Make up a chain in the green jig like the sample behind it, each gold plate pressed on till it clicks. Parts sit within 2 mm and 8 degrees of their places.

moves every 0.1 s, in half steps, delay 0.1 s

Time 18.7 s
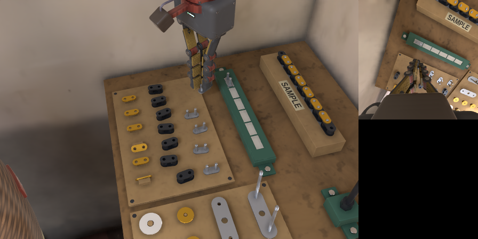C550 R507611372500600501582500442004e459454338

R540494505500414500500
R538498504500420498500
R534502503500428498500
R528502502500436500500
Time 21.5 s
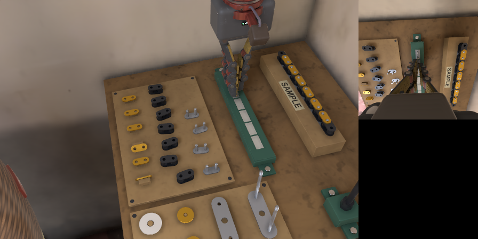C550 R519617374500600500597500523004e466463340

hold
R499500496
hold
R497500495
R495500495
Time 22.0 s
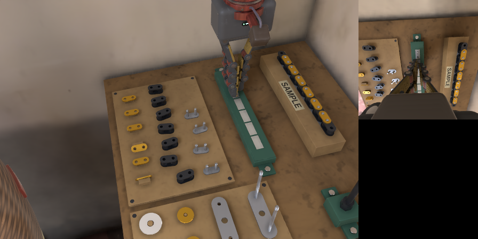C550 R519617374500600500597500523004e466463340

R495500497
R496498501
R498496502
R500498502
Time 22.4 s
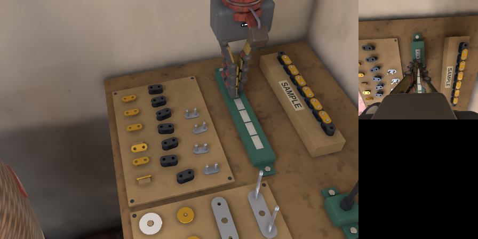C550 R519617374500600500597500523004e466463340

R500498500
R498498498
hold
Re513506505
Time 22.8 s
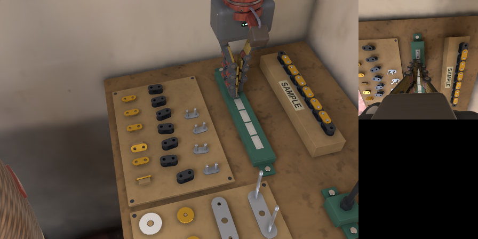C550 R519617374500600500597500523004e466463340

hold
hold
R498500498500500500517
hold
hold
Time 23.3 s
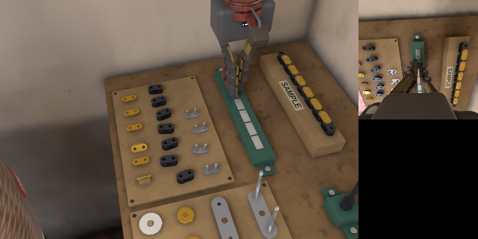C550 R519617374500600500597500523005e467463340

hold
hold
hold
R498494500
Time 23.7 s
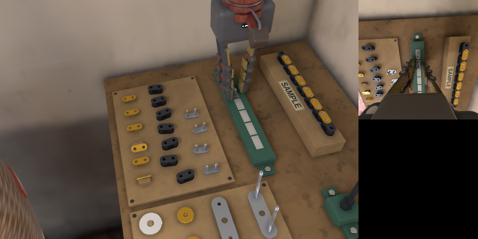C550 R519618373500600500597500523023e467463340

hold
R500494500
R500480498
R497464497500504500500
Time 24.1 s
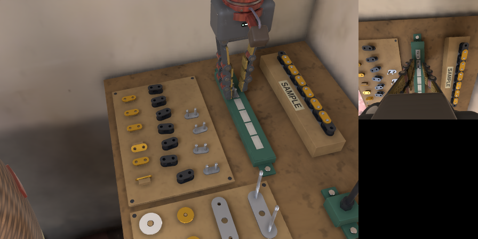C550 R519615374500600500597500523023e466462340

R487466493500522500500
R476482487500542500500
R471490483500558500500
R467492481500568500500
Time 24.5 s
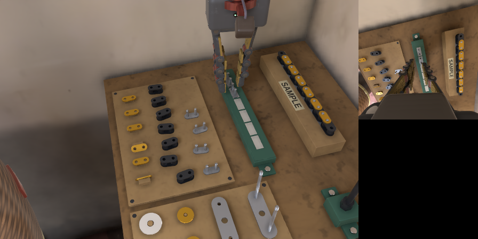C550 R515612371500600500600500496023e463457338

R463494480500578500500
R458496477500584500500
R456498474500588500500
R458500475500586500500
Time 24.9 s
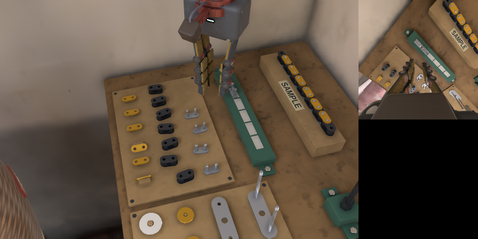C550 R506611367501600500579500439023e459453336

R462504477500580500500
R465506480500574500500
R469506483502564502500
R475506484502552500500
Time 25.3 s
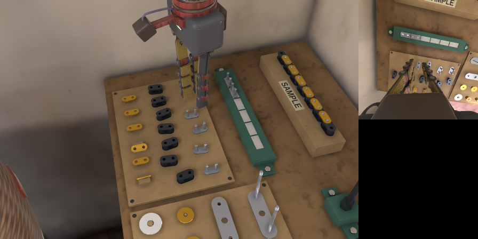C550 R499613363501600501535500406023e457452335

R484512488500532500500
R495514495
R500510500
hold
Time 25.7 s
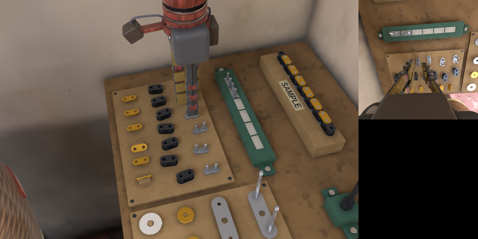C550 R497616362501600500521500402023e457453335

R498496498
hold
hold
hold
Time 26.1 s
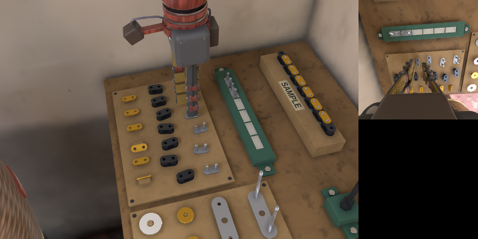C550 R497616361501600501521500402023e457453335

R500508500500502500500
R502518500500506500500
R500516498
R498508498500502500477
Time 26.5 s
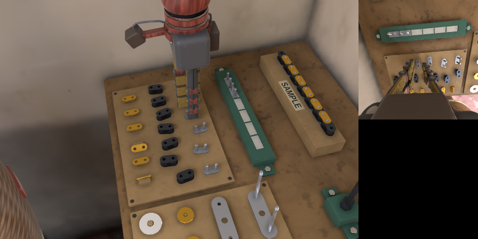C550 R498619362501600500519500402023e459456336

R498502498
hold
hold
hold
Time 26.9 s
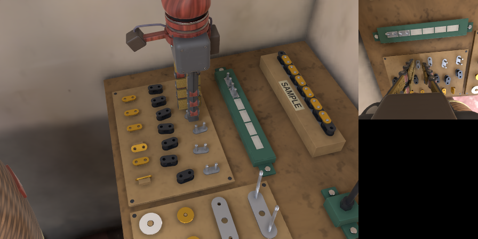C550 R498620362501600500519500402020e459456336

hold
hold
hold
hold
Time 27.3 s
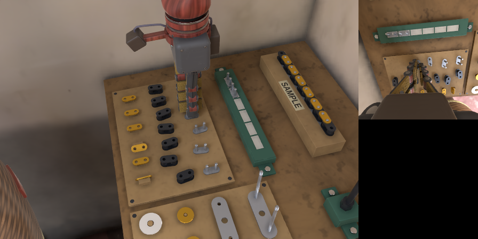C550 R498620362501600500519500402005e459456336

hold
hold
hold
hold
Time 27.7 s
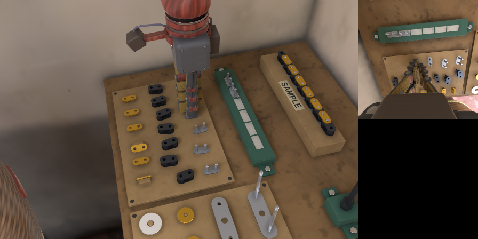C550 R498620362501600500519500402004e459456336

R498498498
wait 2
R498478498
R500460498500496500500
R510460502500480500500
R518476502500464500500
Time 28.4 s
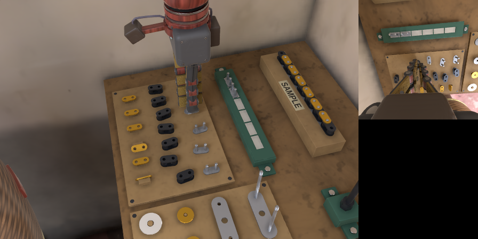C550 R499613362501600500529500404004e457452335

R526484504500452500500
R528488504500444500500
R530488504500436500500
R534488505500430500500
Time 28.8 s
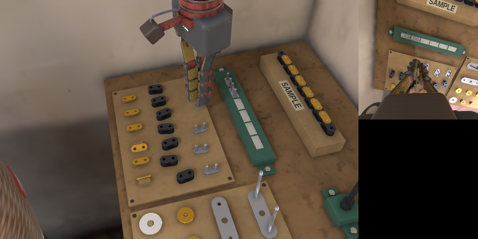C550 R504612363500600500562500421004e458452334

R536488506500426500500
R538490506500424500500
R538494506500424500500
R536498506500426498500
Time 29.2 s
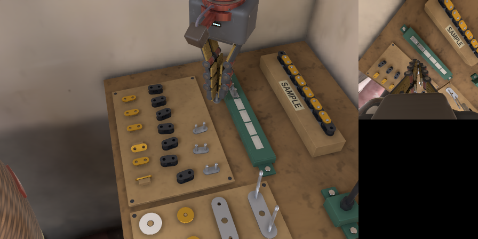C550 R513610364500600500594500466004e462455334

R532500505500434498500
R528500504500440500500
R524502503500448500500
R520506502502456498500
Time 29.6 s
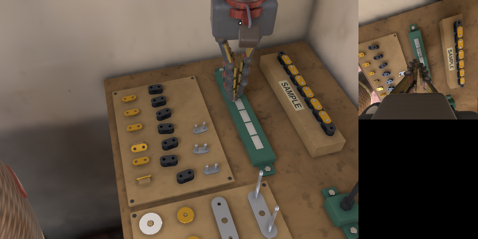C550 R519611366500600500599500512004e465458334

R512520501502474498500
R502530498
R498520500
R498504500500500500500
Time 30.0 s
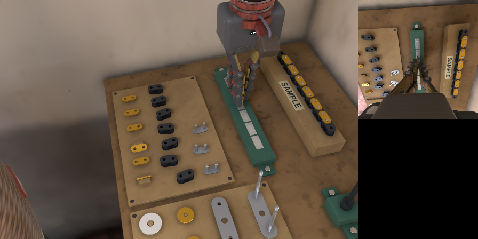C550 R521616366500600501597500523004e468462335

hold
hold
R498498498
R500502500
